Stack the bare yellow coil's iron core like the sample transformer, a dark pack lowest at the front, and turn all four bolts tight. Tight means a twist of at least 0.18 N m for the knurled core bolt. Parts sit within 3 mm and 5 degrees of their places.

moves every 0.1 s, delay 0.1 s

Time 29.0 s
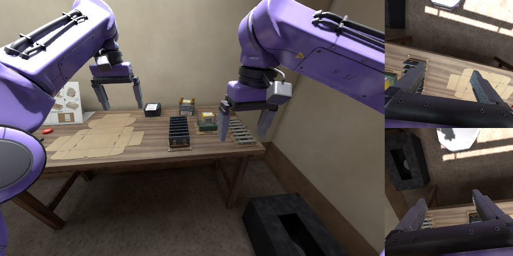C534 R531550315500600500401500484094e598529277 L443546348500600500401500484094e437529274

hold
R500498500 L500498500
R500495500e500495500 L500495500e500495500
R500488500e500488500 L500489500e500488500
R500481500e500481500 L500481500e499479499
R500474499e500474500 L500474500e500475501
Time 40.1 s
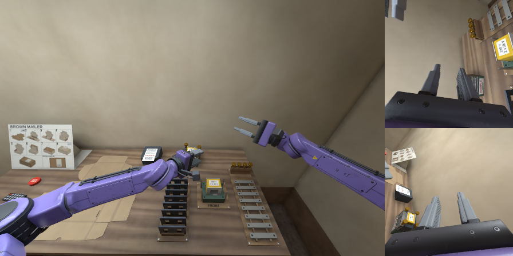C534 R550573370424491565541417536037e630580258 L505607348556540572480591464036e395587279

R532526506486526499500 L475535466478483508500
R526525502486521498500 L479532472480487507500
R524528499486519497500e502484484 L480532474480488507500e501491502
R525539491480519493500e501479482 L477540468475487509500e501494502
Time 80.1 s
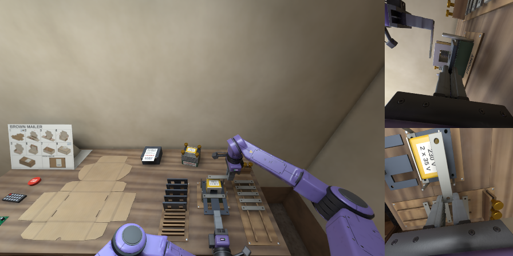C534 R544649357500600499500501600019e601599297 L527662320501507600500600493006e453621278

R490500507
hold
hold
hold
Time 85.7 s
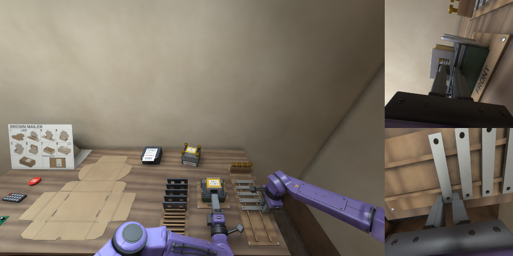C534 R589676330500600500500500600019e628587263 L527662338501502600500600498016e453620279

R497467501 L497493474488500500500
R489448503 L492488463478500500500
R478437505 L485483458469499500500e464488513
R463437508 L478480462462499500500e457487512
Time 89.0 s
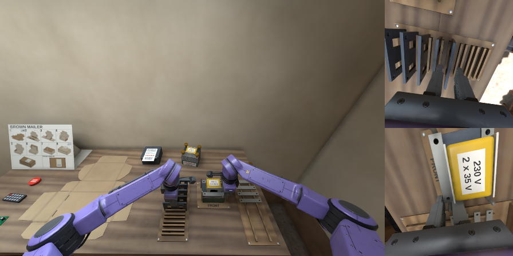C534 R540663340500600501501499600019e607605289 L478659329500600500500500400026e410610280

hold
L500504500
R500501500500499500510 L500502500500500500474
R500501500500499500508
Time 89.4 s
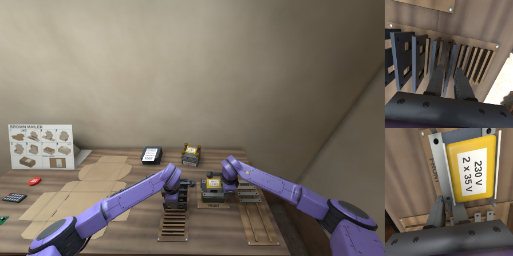C534 R540664341500600501501499600019e607606289 L478663329500600500500500400026e410612279

L500500500
R500500499500500500500
hold
hold
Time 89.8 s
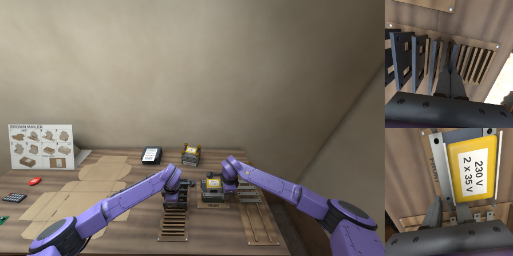C534 R540664340500600501500499600029e607606289 L478663329500600500500500400006e411613279

hold
R500500500
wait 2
R501494500e500501500 L500480500e499493503
R501486500 L500459500e497483508
R502474500 L502440500497495497500e497476511
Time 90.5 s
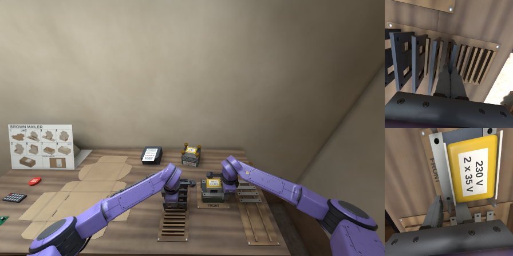C534 R541664340500600501500499600027e607606289 L478662329500600500500500400006e410611280

R502465499 L504434499493490493500e498476511
R503458499 L508443498488482488500
R503456499500500500520 L510457498483476483500
R502455500 L512471499480472480500
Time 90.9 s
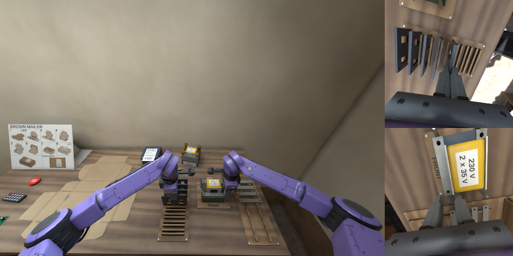C534 R541655340499600501500499600027e608603289 L479645329505600495507495400006e410606282

R500455500499500501500 L513481500478470479500
R492458500499500503500 L513487502478469478500
R482463499499500505500 L514491503478469478500
R470473499500500508500 L514494505478469478500e507529485
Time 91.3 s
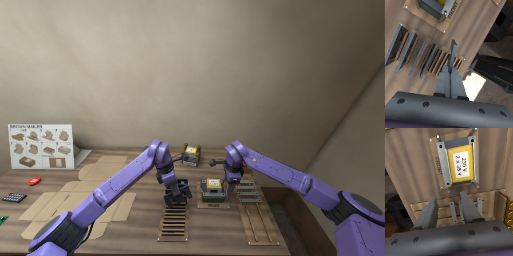C534 R541642340499600501500499600047e609597291 L483638328529593480532470410006e412610281

R461483499500500509500e483509512 L514497507478469478500e503525485
R455492499500500511500 L514499509478469478500e499522484
R453497499500500512500 L514501511478469478500e496520483
R452499499500500512500 L514503513478469478500e494519482
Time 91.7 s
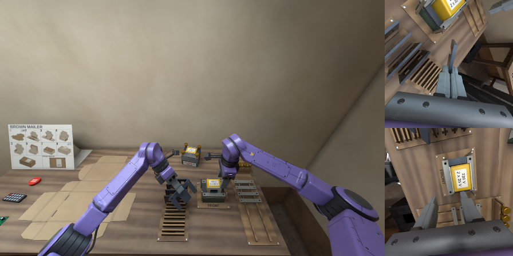C534 R531635340490600501500499600047e605598294 L487637330557578474548443433006e413618277

R452499499500501512500 L514504515478469478500e493519481
R452499499500501512500 L514506516478468478500e492519480
R452499499500501512500 L513506517478469478500e491518479
R456500499500500511500 L511506516480471480500e491516479
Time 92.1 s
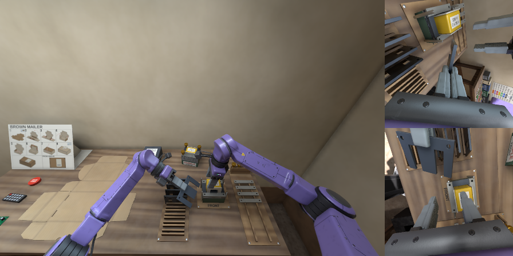C534 R516635340477597500501500600047e596605298 L492638335582555482548418468006e411625270

R462499499500500510500 L509505514483475483500e491513482
R472500499500500508500 L506504510487481487500e493509486
R481499499 L505502507491487491500e494506490
R489499500 Le496503494
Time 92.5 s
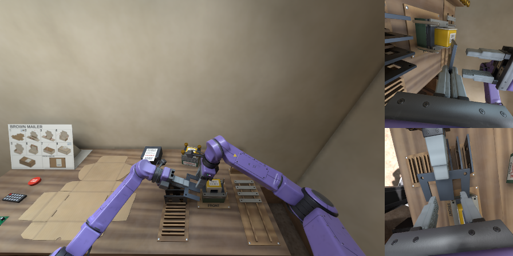C534 R505635340468595500501500600047e591608299 L495640339593538496538407495006e409629265

hold
L501500500499499498500
hold
hold
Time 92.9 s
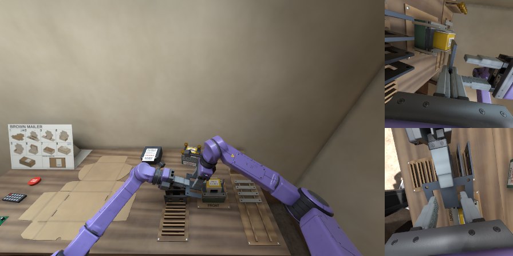C534 R503635340466594500501500600047e590609300 L495640340594535499535406499006e408629265

R500500499
hold
hold
R500500499
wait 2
R497509499500500501500
R494518499501500502500
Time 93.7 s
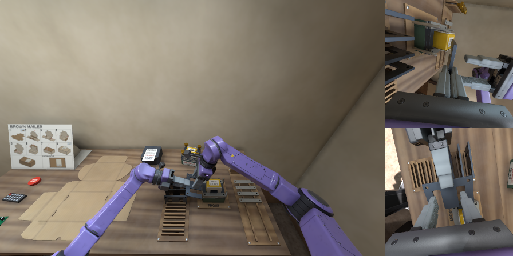C534 R502635340466594500501500600047e590609300 L495640340594534499534406500006e409629264

R492524500
R492523500
R495516500
hold
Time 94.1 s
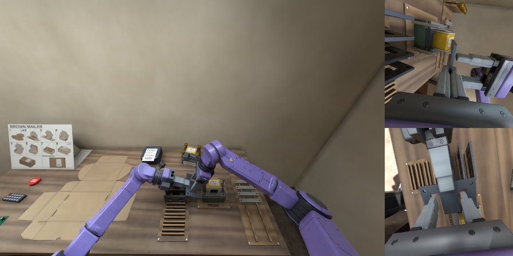C534 R500641340465594501501500600047e589612298 L495640340594534499534406500006e409629264

hold
R500501499500500500460
R500500499500500500460
R500500499500500500460
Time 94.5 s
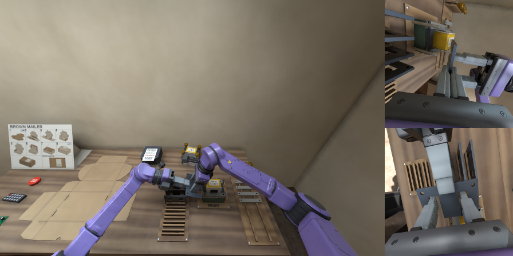C534 R500643340465593501501499600040e589613298 L495640340594534499534406500006e409629265

R499500499
hold
hold
L500499500500499500516
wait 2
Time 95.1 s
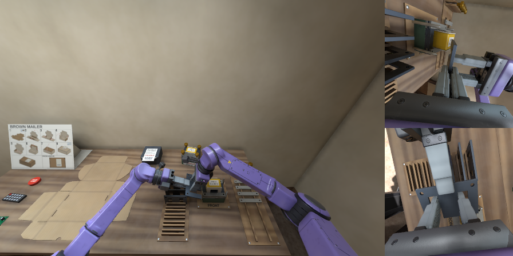C534 R500643340465594501501499600038e589613298 L495640340594534499534406500022e409629264

hold
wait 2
L495498500
L485494500e486491500
R503498503499504499500 L475491499502502501504e477482502
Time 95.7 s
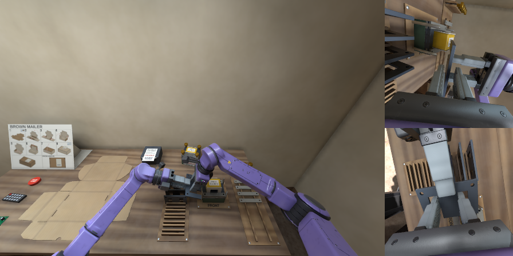C534 R500643340465594501501499600038e589613298 L495640340594534500534406500022e408629264

R506498510498512498500 L466489498504506504500e471473505
R511497518496522496500 L466492496509513508500e475468511
R516497527494531495500 L472497494514520514500
R521497533493538493500 L480502493518526518500
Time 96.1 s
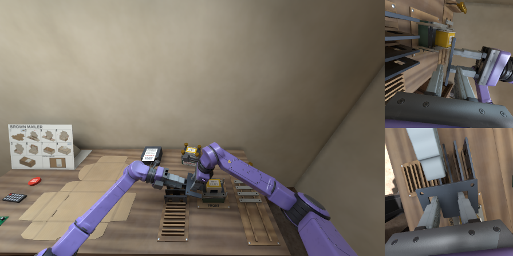C534 R502643343467594503513502599038e589612299 L486638340592539495538408493026e400621267

R523496536492542493500 L487506493520529521500
R524497537492544492500e489492509 L490508493521531522500
R524497536492545492500e487492510 L492509493522532522500
R525498536492545492500e485492510 L492509493522532522500
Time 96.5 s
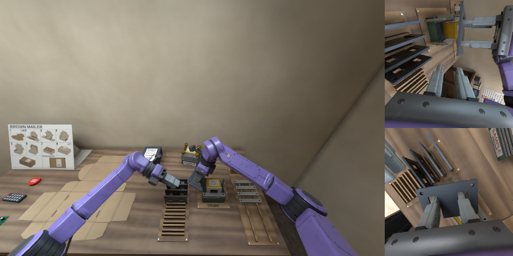C534 R507642352475597506548507587038e587610300 L482639338581556482549419466026e400613272

R526500536492545492500 L493510494522532523500
R528504536492545492500 L493510496522532523500
R530509535492544492500 L494511497523532523500
R532516534492544492500 L494512498523532523500
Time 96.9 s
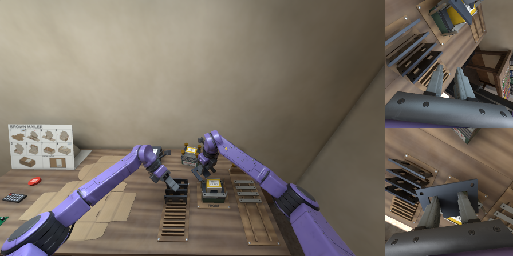C534 R515643363486599507583508556038e582608304 L480642336558577474548442434026e403603279

R533523533493544491500 L495513499523532523500
R529533526494538492500 L496515500522532523500
R521542516496527494500 L498518502522532522500
R513544507498516497500 L499519502521530521500
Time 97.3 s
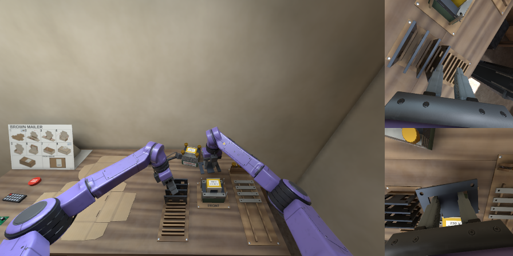C534 R524649373497600502599503514038e577606306 L478646335530593480532470410026e406594284

R507538501e493519493 L500518503519527519500
R503526498 L500515502516522515500
R500514498500501500500 L500511502511516511500
L500507501507510507500
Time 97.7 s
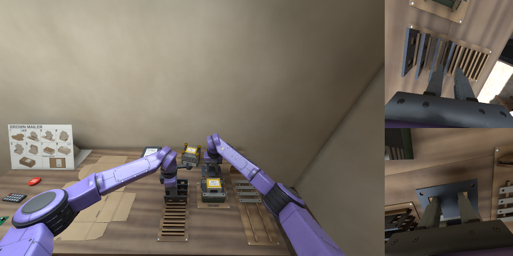C534 R527661375500600500600500500038e574611304 L478652336505600496506495400026e410589287

hold
hold
R500499499
hold
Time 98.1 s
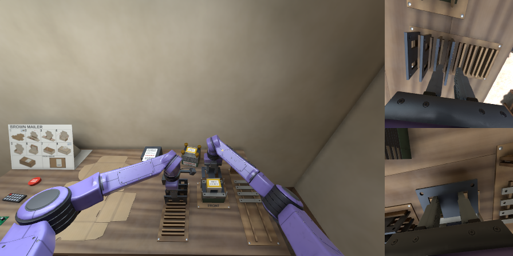C534 R527663375500600500600500499038e573612304 L478654337500600500499500400026e411588287

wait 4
R500498500
hold
hold
R499500497
R499501494500500499500
R500502487
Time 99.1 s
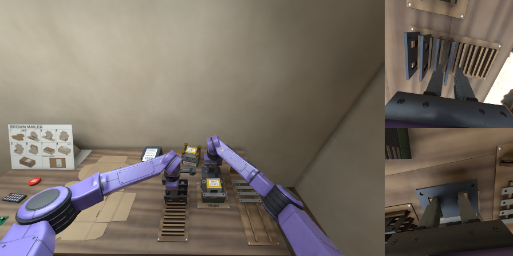C534 R527662374500600500600500499038e574612304 L478654337500600500499500400026e411588287

R500502481
R500501475
R499500471
R500500470
